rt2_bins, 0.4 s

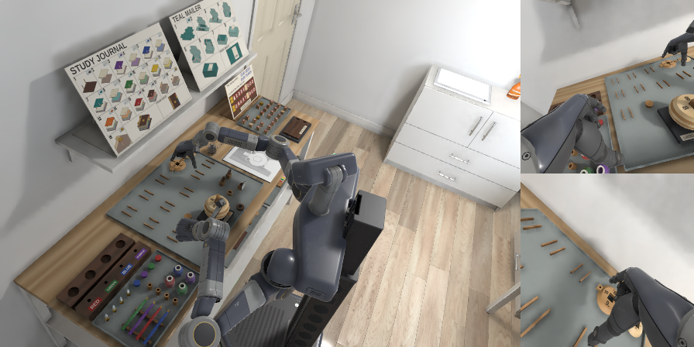R 663 -314 79, 0 8 -100, 100 7 1, 70, tips 15 -11 123, 15 104 124, 6 43 74, -10 40 66, -21 39 59. L 422 100 197, 0 -34 -94, -100 1 0, 59, tips 15 3 124, 15 -97 126, 6 -44 74, -10 -41 66, -21 -40 59. Base. Camera 106 822 1321, 12 -70 -70, -94 -31 15

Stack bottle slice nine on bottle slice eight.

0 161 104 112 126 128 135 68 128 128 128 128 128 128 128 128 128 128 128 128 128 128 128 128 128 128 128 128 128 98 128 128 128 128 128 128 128 128 128 128 128 128 128 128 128 128 128 128
